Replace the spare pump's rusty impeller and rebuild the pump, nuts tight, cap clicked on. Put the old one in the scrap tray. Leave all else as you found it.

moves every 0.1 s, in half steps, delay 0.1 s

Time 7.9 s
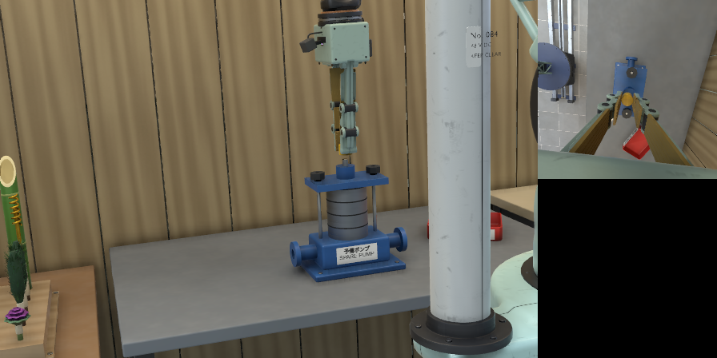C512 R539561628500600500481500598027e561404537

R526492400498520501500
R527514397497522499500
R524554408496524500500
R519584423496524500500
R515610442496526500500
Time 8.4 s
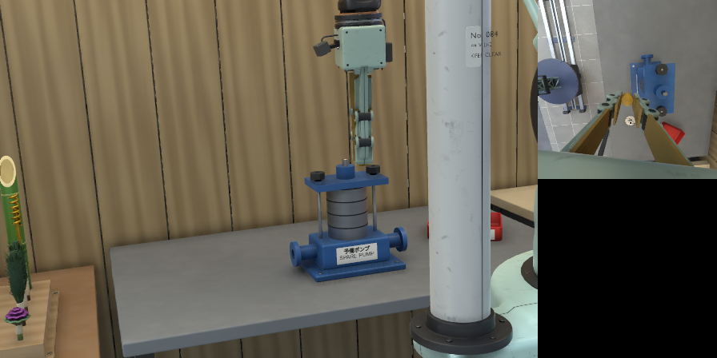C512 R544567606499600502500498600027e563395527

R511620457497526499500
R507626472499526498500
R504626480500526500500
R501626488500526500500
R502624490500524500500
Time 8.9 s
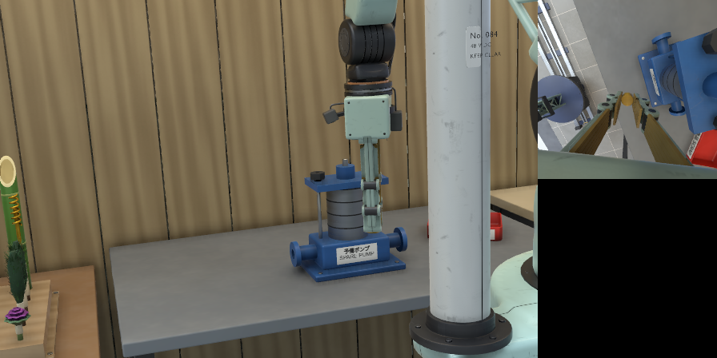C512 R546599597500600499524501597027e560408541

R500614496503518501500
R502598499503512501500
R502566499
R500538500
R500512500
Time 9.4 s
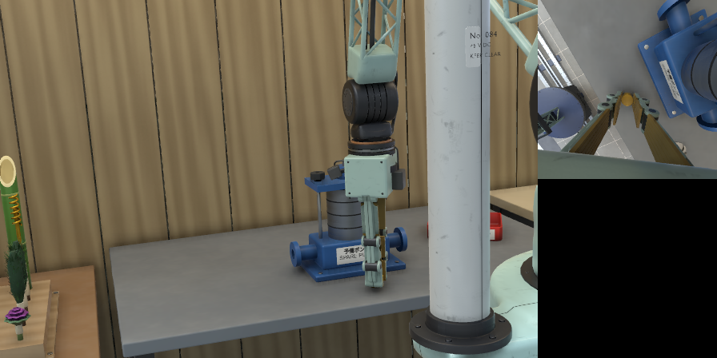C512 R547624596500600499535501594027e556427558

R500502500
R500502500
hold
R500502500500500500517
hold
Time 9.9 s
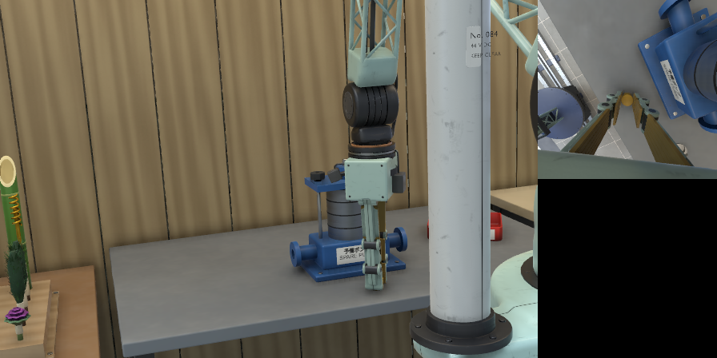C512 R547625596500600500535500594027e556429559

hold
hold
hold
hold
R500494500
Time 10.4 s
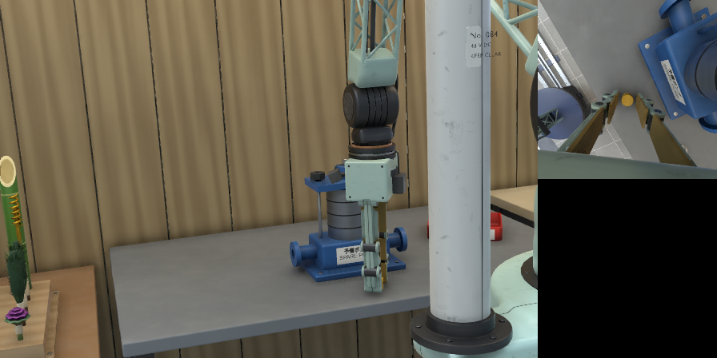C512 R547625596500600500535500594044e556429559

R500472500
R500444500
R501408502500508500497
R500384504500518500500
R500372504497522499500
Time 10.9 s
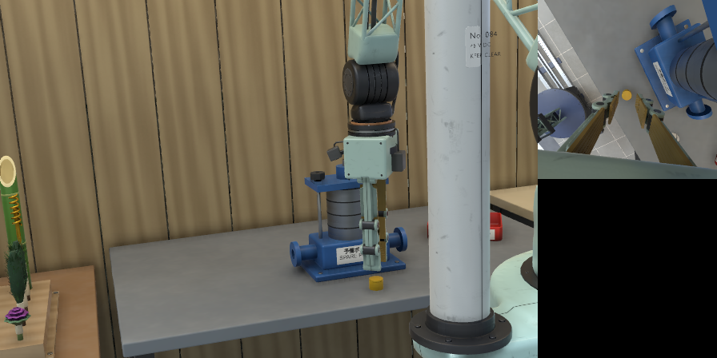C512 R547607596499600501541499591041e558415548

R501372511497524499500
R502374519497526499500
R504372529497526499500
R507378543497526499500
R509388558497526499500
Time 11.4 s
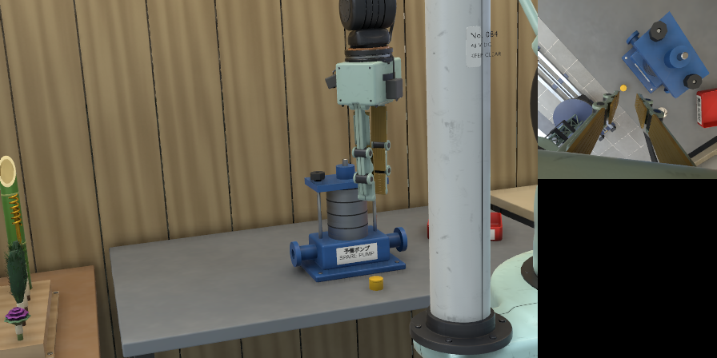C512 R547577601500600501558499581041e563399533

R512412578498526501500
R514438597498526501500
R515474614500524500500
R517502618499524498500
R514526597502520499500
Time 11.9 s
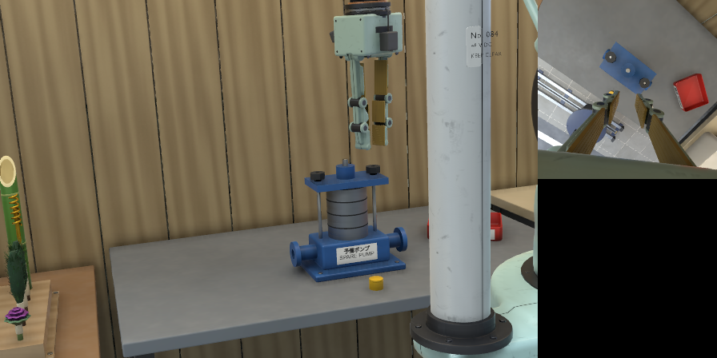C512 R551560627500600499577501564041e568402537

R510544566502516499500
R504558529
R501570513504504500500
R501560502
R499538498504500500478
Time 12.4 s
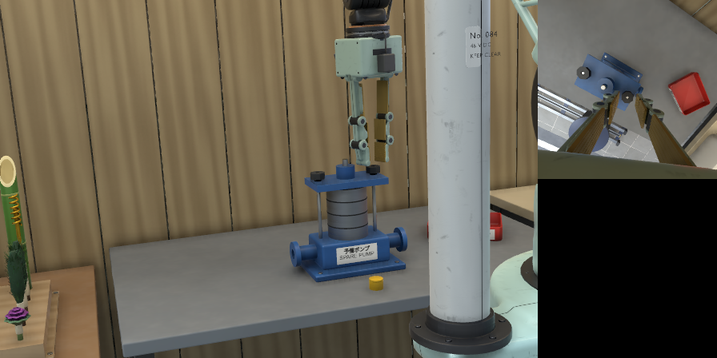C512 R553572636500600498581501558041e568412547

R500518500
R500504500
hold
hold
hold
R500500500500466500500
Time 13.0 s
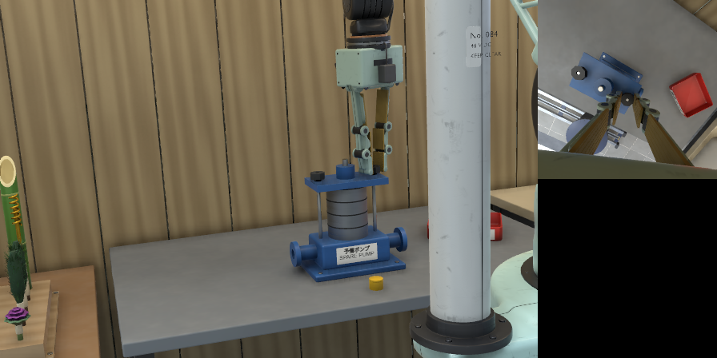C512 R553576636500600500581500558028e567413548

R500500500500432500500
R500500500500416500500
R500500500500416500500
R500500500500416500500
R500500500500416500500
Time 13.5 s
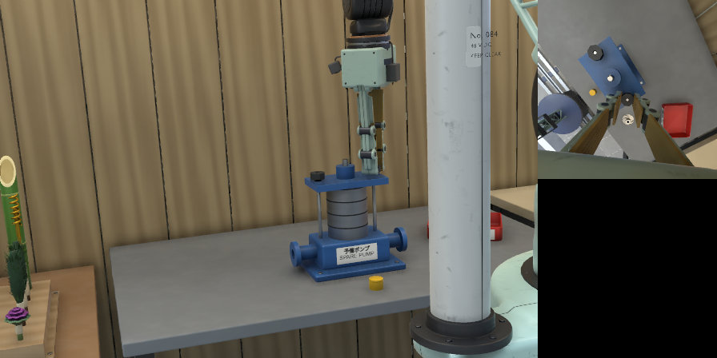C512 R553576636500600500539500592028e567413548

R500500500500416500500
R500500500500418500500
R500500500500418500500
R500500500500416500500
R500500500500416500500
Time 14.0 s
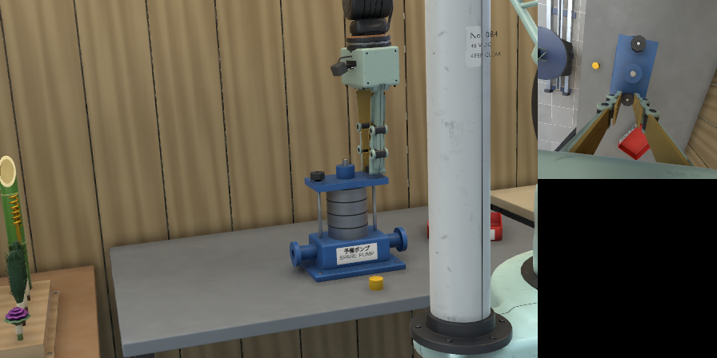C512 R553576636500600500465500594028e567413548

R500500500500416500500
R500500500500418500500
R500500500500418500500
R500500500500416500500
R500500500500416500500
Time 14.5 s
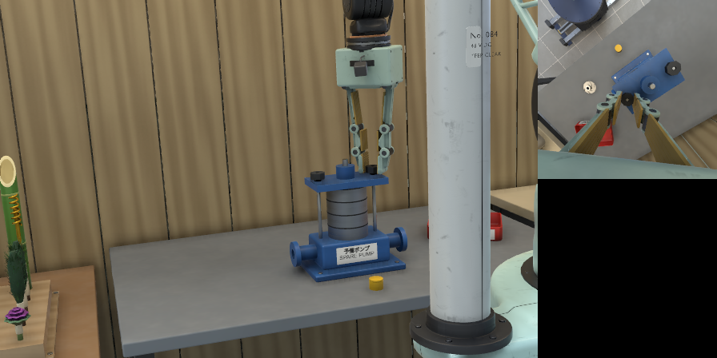C512 R553576636500600500410500543028e567413548

R500500500500416500500
R500500500500418500500
R500500500500416500500
R500500500500416500500
R500500500500416500500
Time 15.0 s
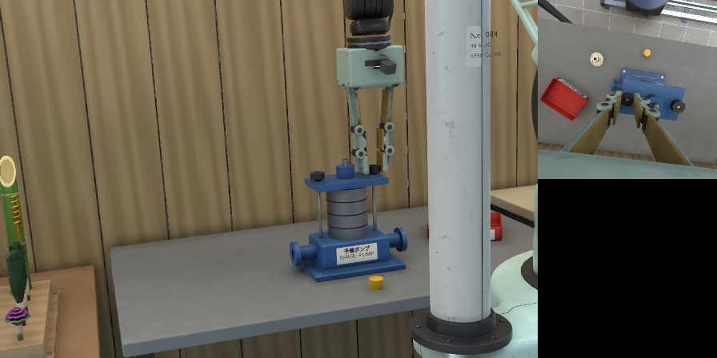C512 R553576636500600500405500468028e567413548

R500500500500418500500
R500500500500418500500
R500500500500416500500
R500500500500416500500
R500500500500416500500
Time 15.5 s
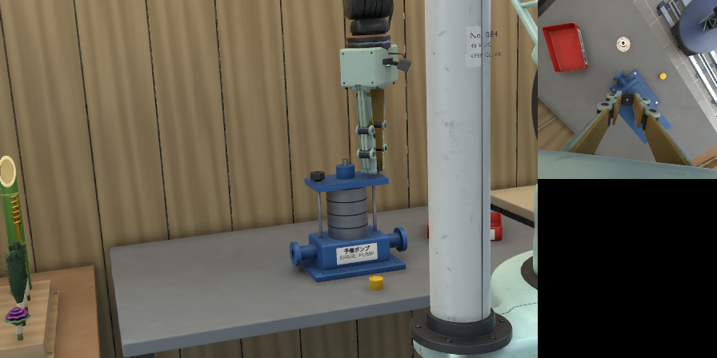C512 R553576636500600500454500411028e567413548

R500500500500416500500
R500500500500416500500
R500500500500418500500
R500500500500418500500
R500500500500418500500
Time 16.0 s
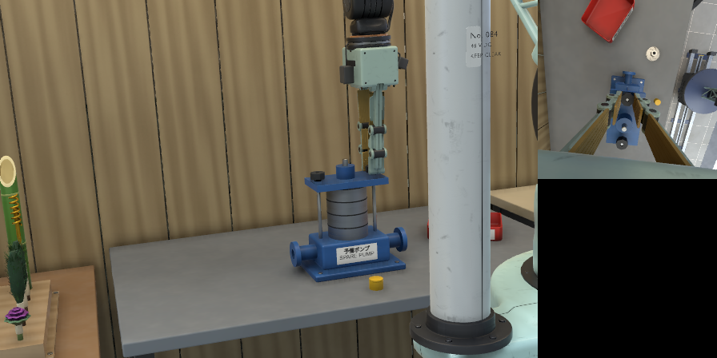C512 R553576636500600500536500407028e567413548

R500500500500432500500
R500500500500464500500
hold
hold
R500500500500500500510
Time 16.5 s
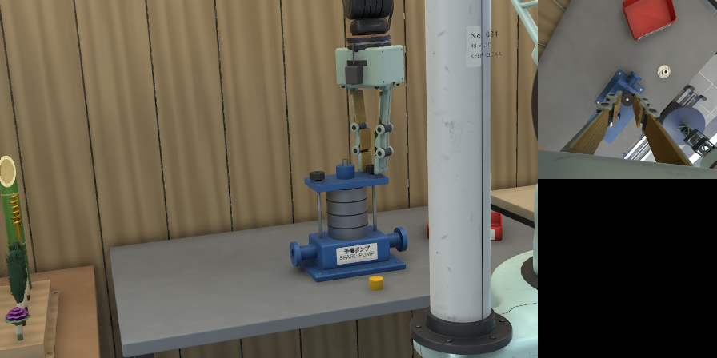C512 R553576636500600500568500427028e567413548

hold
hold
hold
hold
hold
R500500500500504500500
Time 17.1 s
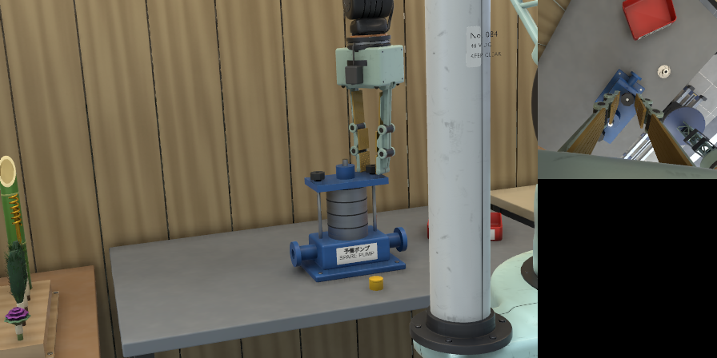C512 R553576636500600500568500427039e567413548

R500500500500530500500
R500500500500562500500
R500500500500580500500
R500498500500584500500
R500498500500584500500
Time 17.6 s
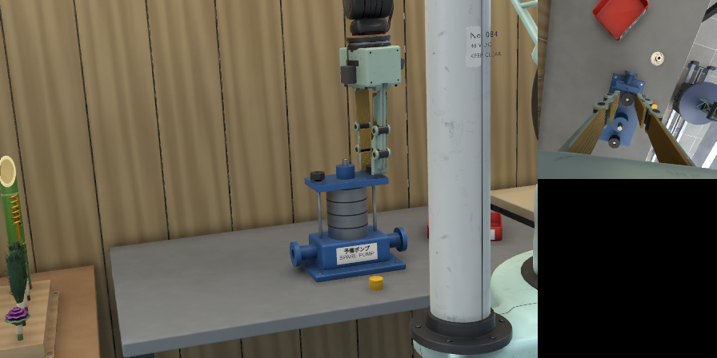C512 R553576636500600500522500403039e567413548

R500500500500584500500
R500502500500584500500
R500500500500584500500
R500500500500584500500
R500500500500582500500
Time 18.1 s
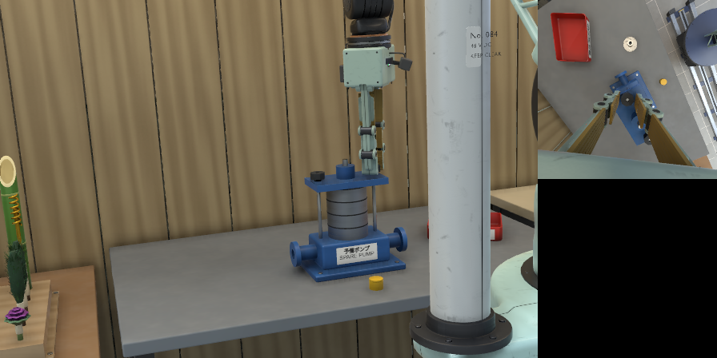C512 R553575636500600500455500411039e567413548

R500500500500582500500
R500500500500584500500
R500500500500584500500
R500500500500584500500
R500500500500584500500
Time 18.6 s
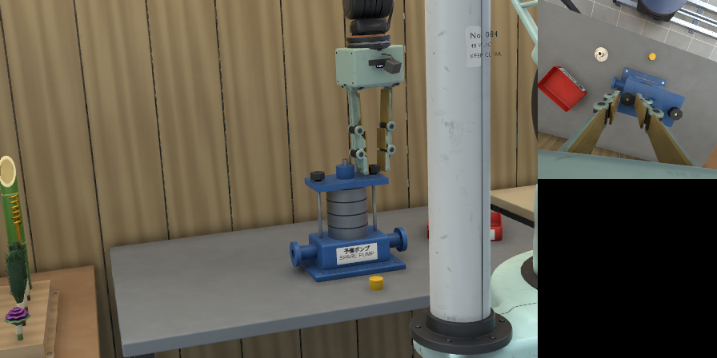C512 R553576636500600500405500467039e567413548

R500500500500582500500
R500500500498582501500
R500500500500584500500
R500500500500584500500
R498500501500582500500
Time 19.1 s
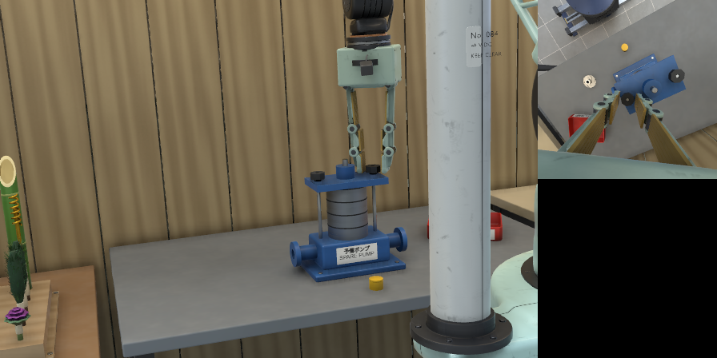C512 R553576636500600500409500542039e567413548

R500500500500582500500
R500500500500584500500
R500500500500584500500
R500500500500582500500
R500500500500582500500
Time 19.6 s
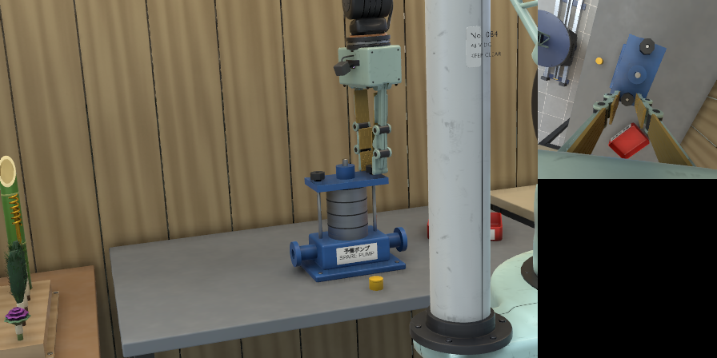C512 R553576636500600500464500593039e567413548

R500500500500584500500
R500500500500584500500
R500500500500584500500
R500500500500582500500
R500500500500578500500
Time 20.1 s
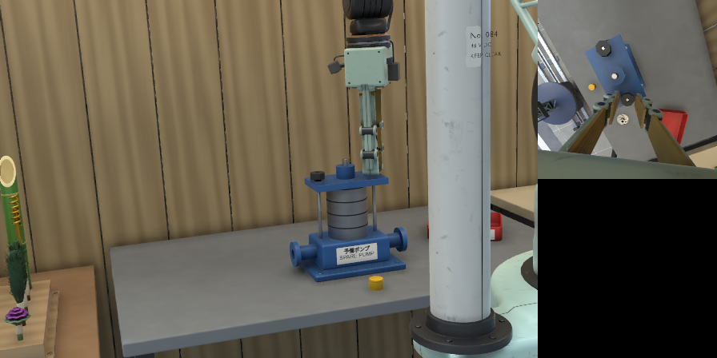C512 R553576636500600500539500592039e567413548

R500500500500570500480
R500500500502546499500
hold
R500500500500502500500
hold
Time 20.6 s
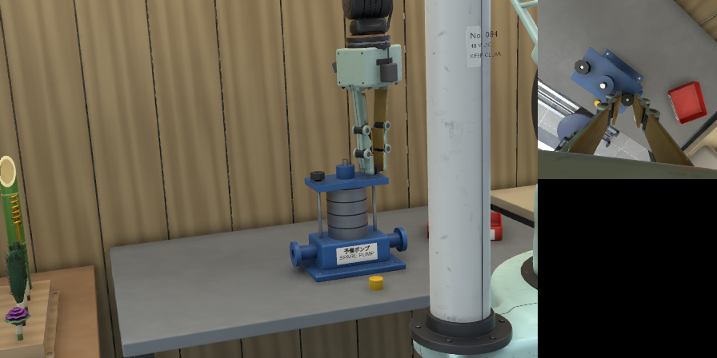C512 R553576636500600500573500568029e567413548

hold
R500500500500496500500
R500500500500468500500
R500500500500436500500
R500500500500420500500
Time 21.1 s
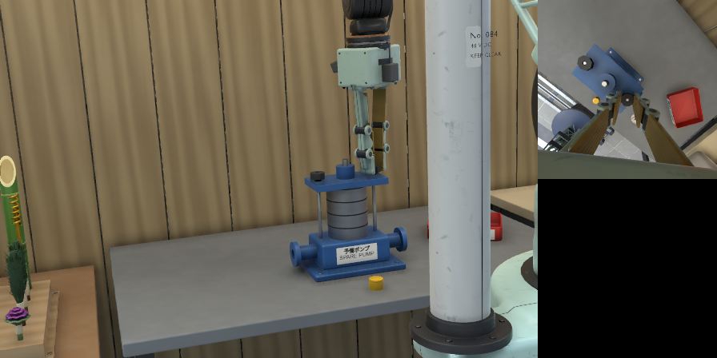C512 R553576636500600500556500583028e567413548

R500500500500416500500
R500500500500416500500
R500500500500418500500
R500500500500418500500
R500500500500416500500
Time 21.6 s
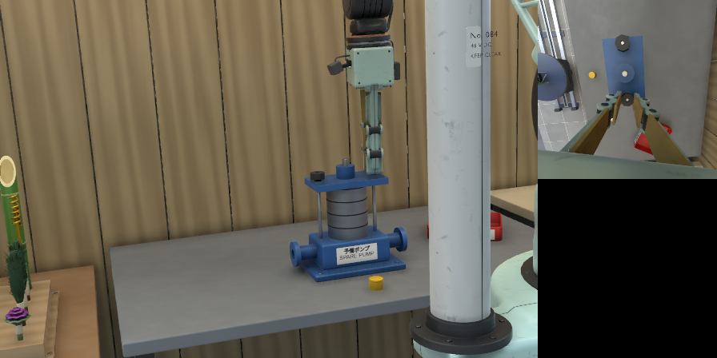C512 R553576636500600500483500599028e567413548

R500500500500416500500
R500500500500416500500
R500500500500418500500
R500500500500416500500
R500500500500416500500
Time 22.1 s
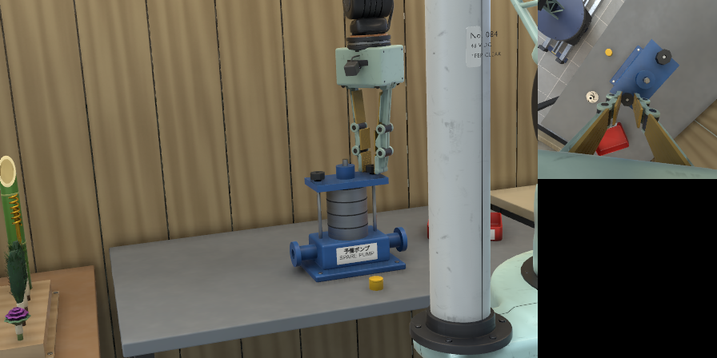C512 R553576636500600500424500565028e567413548

R500500500500418500500
R500500500500418500500
R500498500500416500500
R500498500500416500500
R500498500500416500500
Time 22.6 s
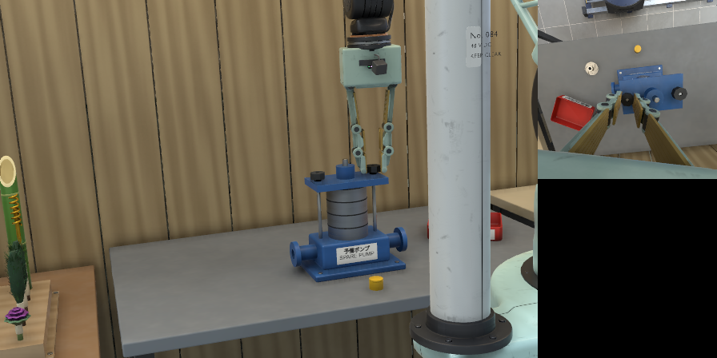C512 R553576636500600500400500494028e567413548

R500498500500416500500
R500498500500418500500
R500498500500418500500
R498498501500416500500
R498498501500416500500
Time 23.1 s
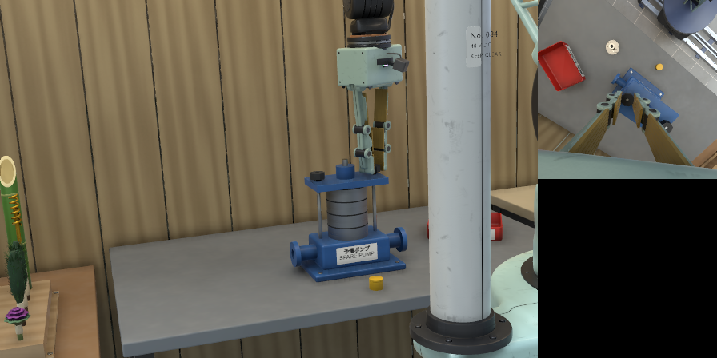C512 R553575636500600500432500427028e567413548

R500498500500416500500
R500498500500416500500
R500498500500416500500
R498498501500416500500
R498498501500418500500
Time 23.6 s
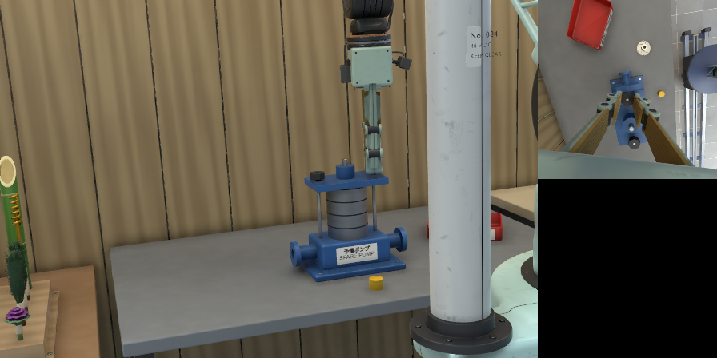C512 R553575636500600500510500401028e567413548

R500498500500418500500
R500498500500418500500
R500498500500416500500
R500498500500430500500
R500498500500462500500
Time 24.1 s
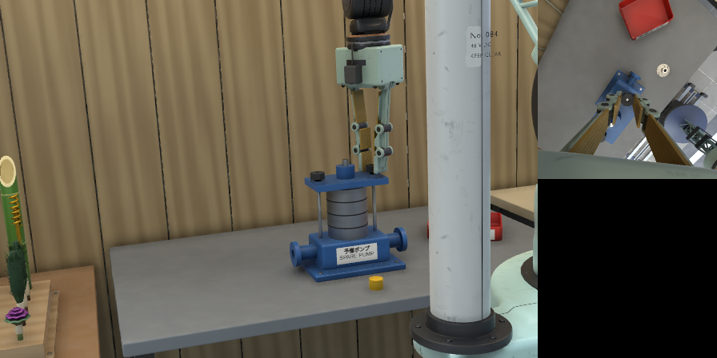C512 R553575636500600500571500429028e567413548

hold
hold
R500498500500500500500
hold
R500498500500500500510
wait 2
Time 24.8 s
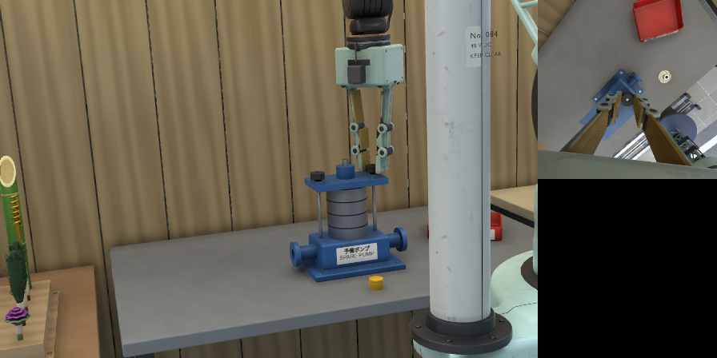C512 R553575636500600500577500436039e567413548

hold
R500502500500512500500
R500502500500544500500
R500500500500572500500
R500500500500582500500
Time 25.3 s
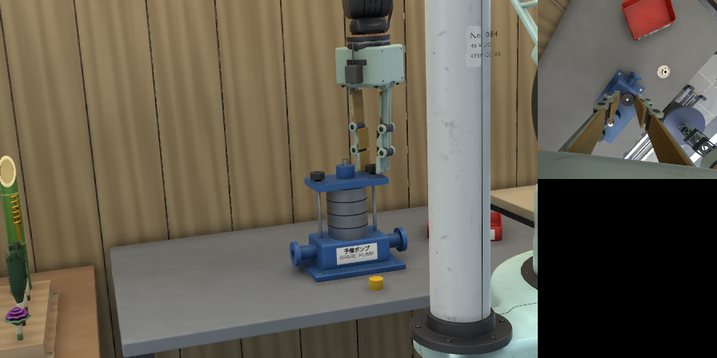C512 R553575636500600500563500422039e567413548

R500500500500584500500
R500500500500584500500
R500500500500584500500
R500500500500584500500
R500500500500584500500
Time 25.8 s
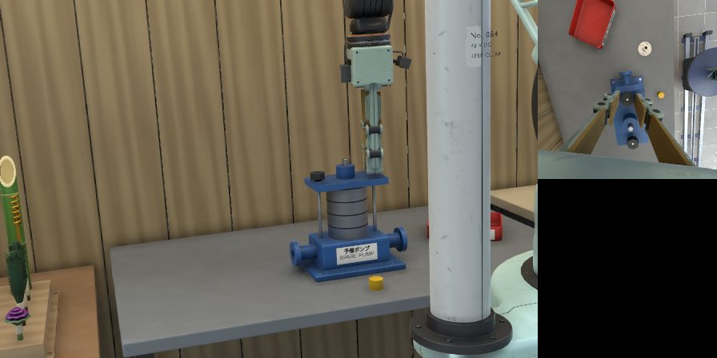C512 R553575636500600500483500401039e567413548

R500500500500582500500
R500500500500582500500
R500500500500584500500
R500500500500584500500
R500498500500582500500
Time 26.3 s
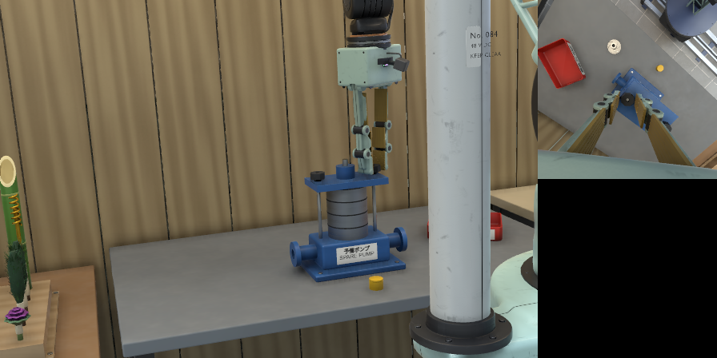C512 R553575636500600500419500441039e567413548

R500500500500582500500
R500500500500584500500
R500500500500584500500
R500500500500584500500
R499500498500584500500
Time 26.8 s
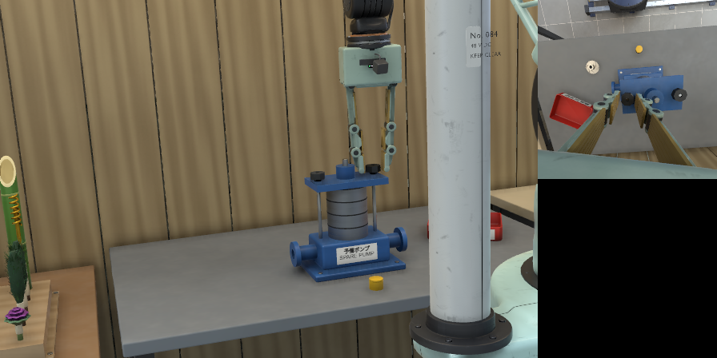C512 R553575636500600500400500506039e567413548

R500500500500582500500
R500500500500582500500
R500500500500582500500
R500500500500584500500
R500500500500584500500
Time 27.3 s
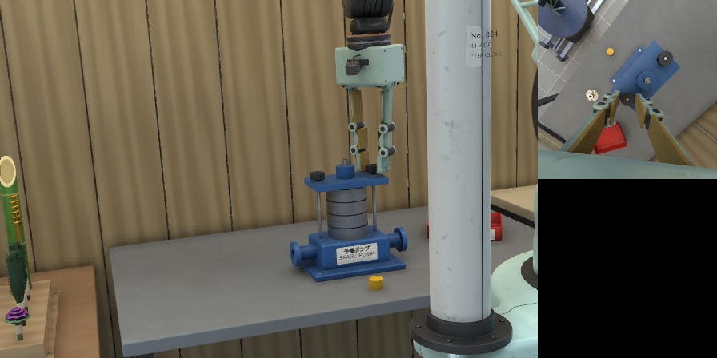C512 R553575636500600500432500573039e567413548

R500500500500584500500
R500500500500584500500
R498500501500582500500
R500500500500582500500
R500500500500584500500
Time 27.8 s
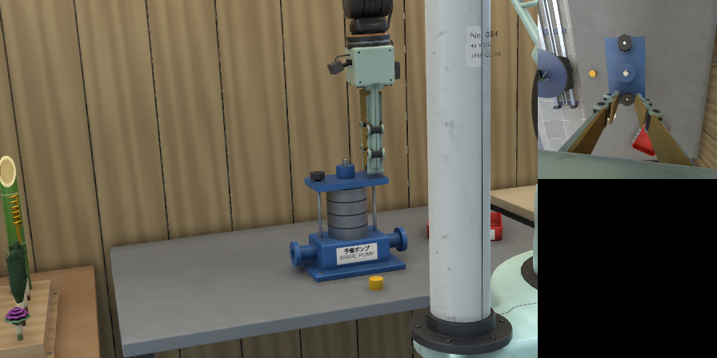C512 R553575636500600500510500600039e567413548

R500500500500582500500
R500500500500576500500
R500500500500562500480
R500500500500534500500
hold
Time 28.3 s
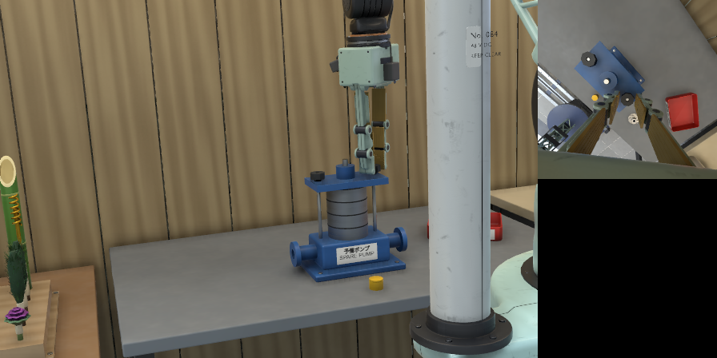C512 R553575636500600500563500578039e567413548

hold
hold
hold
R500500500500486500500
R500500500500456500500
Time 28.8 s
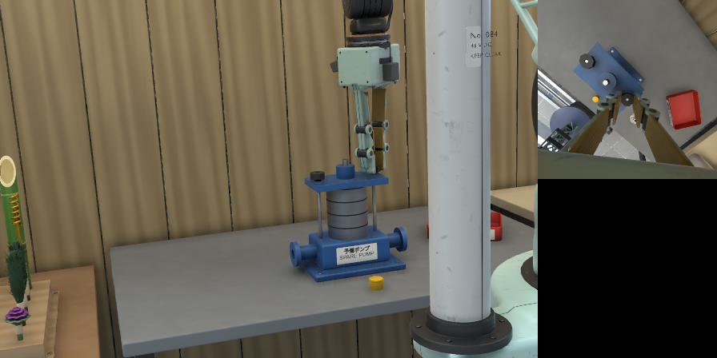C512 R553575636500600500561500579028e567413548

R500500500500428500500
R500500500500418500500
R500500500500416500500
R500500500500416500500
R500500500500416500500
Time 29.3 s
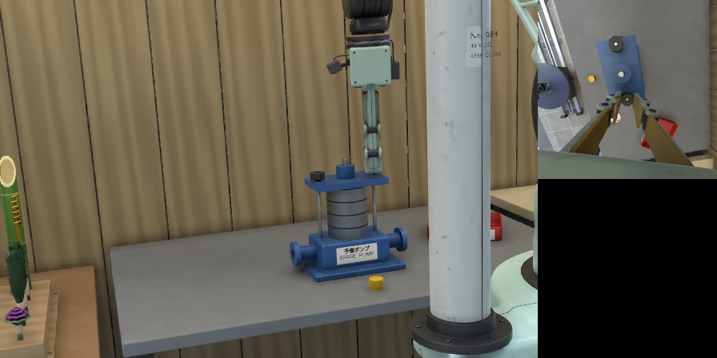C512 R553575636500600500502500600028e567413548

R500500500500418500500
R500500500500418500500
R500500500500416500500
R500500500500416500500
R500500500500416500500
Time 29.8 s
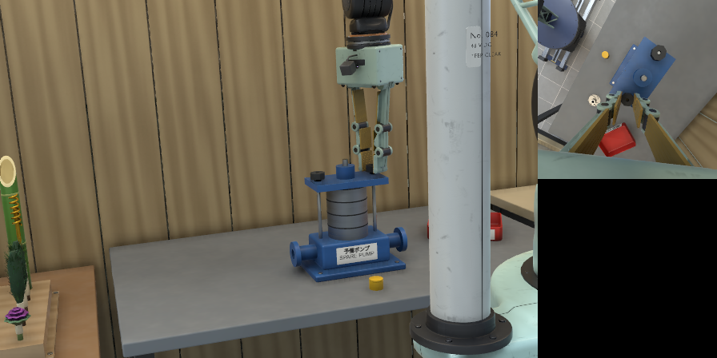C512 R553575636500600500426500568028e567413548

R500500500500416500500
R500500500500416500500
R500500500500418500500
R500500500500418500500
R500500500500416500500
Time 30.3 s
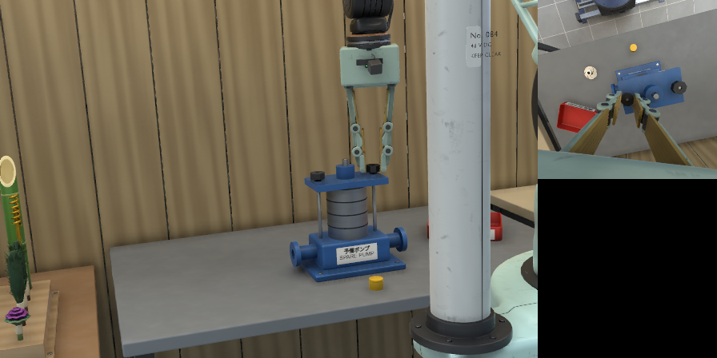C512 R553575636500600500400500506028e567413548

R500500500500416500500
R500500500500416500500
R500500500500418500500
R500500500500416500500
R500500500500416500500
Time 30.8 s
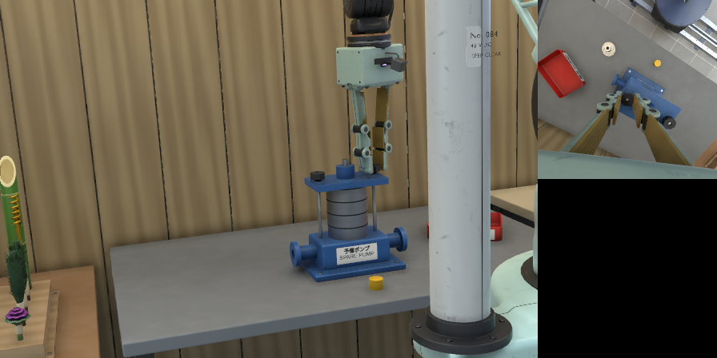C512 R553575636500600500430500429028e567413548

R500500500500416500500
R500500500500418500500
R500500500500418500500
R500500500500416500500
R500500500500416500500
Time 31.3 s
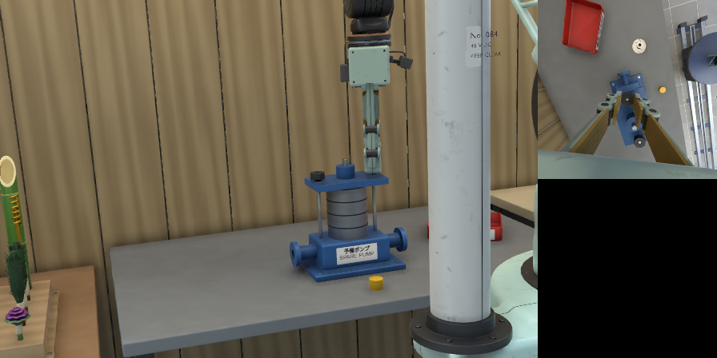C512 R553575636500600500499500400028e567413548

R500500500500416500500
R500500500500416500500
R500500500500418500500
R500500500500418500500
R500500500500418500500
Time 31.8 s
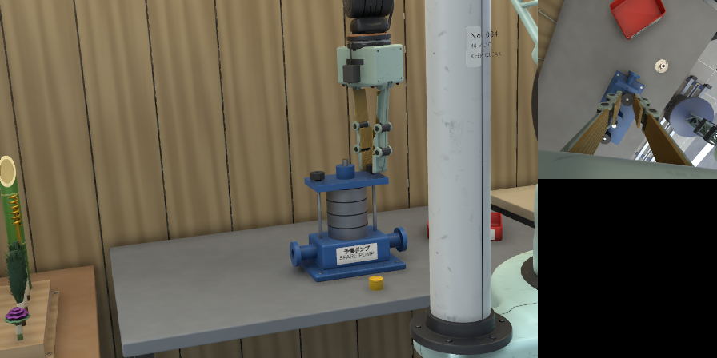C512 R553575636500600500562500422028e567413548

R500500500500442500500
R500500500500474500500
hold
hold
R500500500500502500510
hold
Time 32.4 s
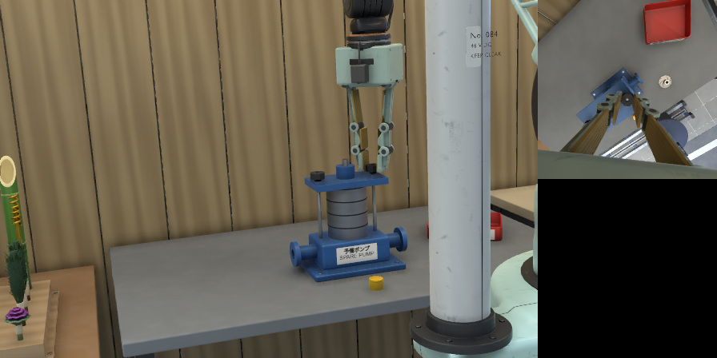C512 R553575636500600500585500448028e567413548

hold
hold
hold
R500500500500524500500
R500500500500558500500
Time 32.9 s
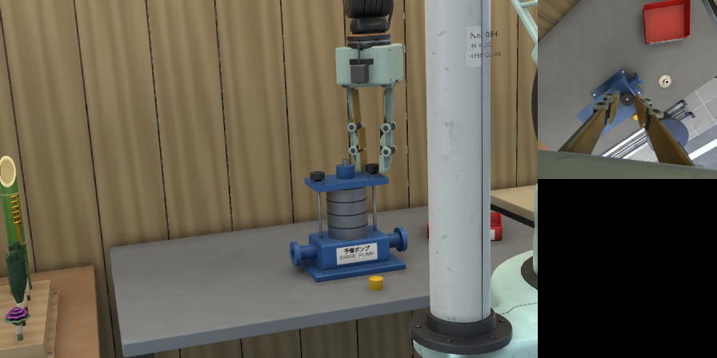C512 R553575636500600500585500447039e567413548

R500500500500578500500
R500500500500584500500
R500500500500584500500
R500500500500584500500
R500500500500582500500
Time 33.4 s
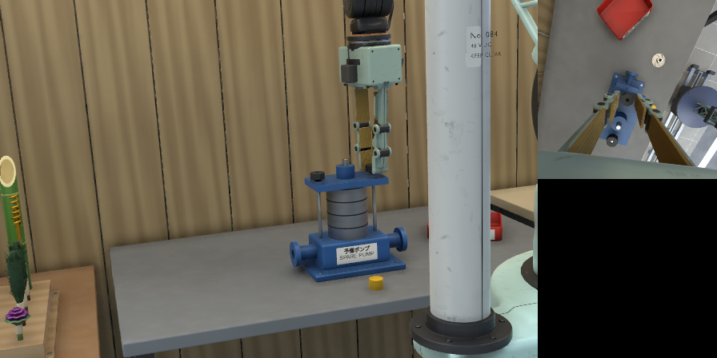C512 R553575636500600500528500404039e567413548

R500500500500582500500
R500500500500584500500
R500500500500584500500
R500500500500582500500
R500500500500582500500
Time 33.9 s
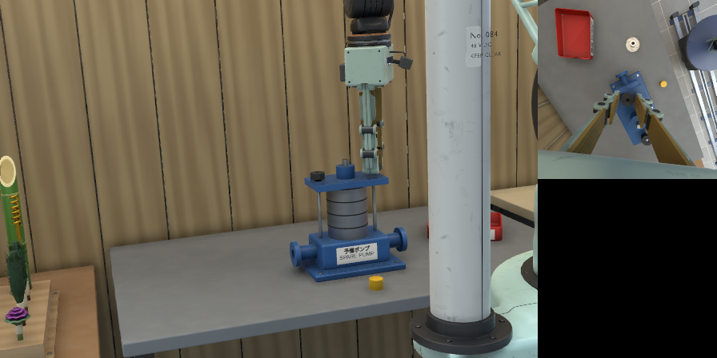C512 R553575636500600500460500408039e567413548

R500500500500584500500
R500500500500584500500
R500500500500584500500
R500500500498582501500
R499500498498582501500
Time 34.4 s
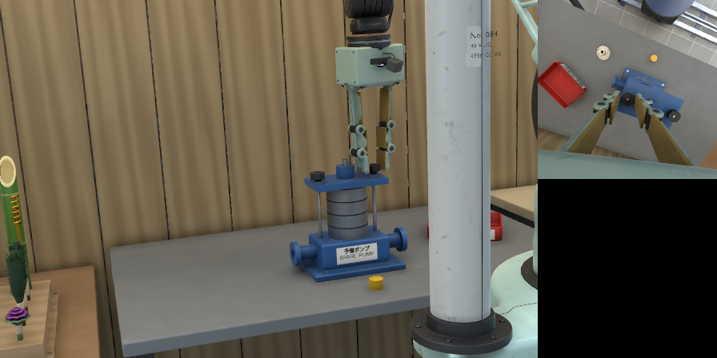C512 R553575636500600501408500462039e567413548

R500500500500584500500
R500498500500584500500
R500500500500582500500
R500500500500582500500
R498500501500584500500
